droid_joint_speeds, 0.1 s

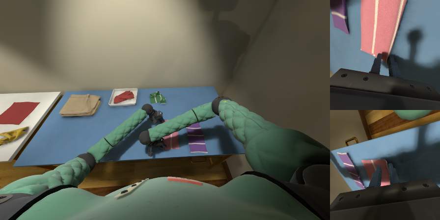R joints 59 16 -114 107 57 -103 104, 436 -12 824, 0 -53 -85, 0 85 -53, 20. L joints 23 24 -47 94 56 -71 41, 668 -13 825, -1 -53 -85, 1 85 -53, 20. Torso joints 915. Base. Camera 139 -3 1667, 61 -4 -79, -6 -100 0

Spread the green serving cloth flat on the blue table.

[-0.01, -0.09, 0.05, -0.05, 0.04, -0.05, 0.01, 0.81, -0.03, 0.09, 0.04, 0.07, 0.05, -0.02, -0.03, 0.82, 0.000, 0.000, 0.000, 0.00]
